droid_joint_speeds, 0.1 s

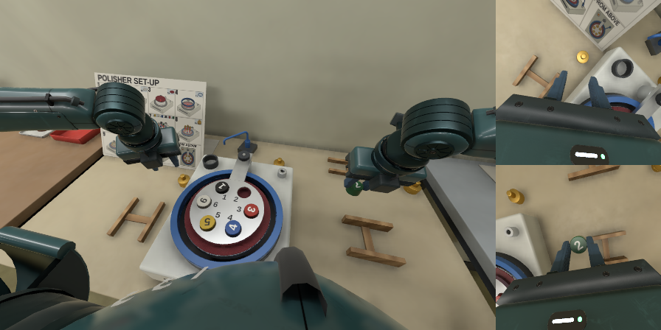R joints 113 50 -111 127 80 -74 -101, 424 -177 938, 34 -1 -94, 0 -100 1, 30. L joints 123 69 -122 135 75 -82 -86, 391 295 938, 34 17 -92, 47 -88 1, 41. Torso joints 336. Base. Head 12 45. Camera 109 17 1266, 69 15 -71, 21 -98 0

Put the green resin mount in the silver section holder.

[0.04, -0.74, 0.22, -0.06, 0.16, -0.11, 0.46, 1.00, 0.12, 0.56, -0.02, -0.24, 0.18, 0.14, -1.29, 0.62, -0.006, 0.000, 0.000, 0.00, 0.00, 0.00]
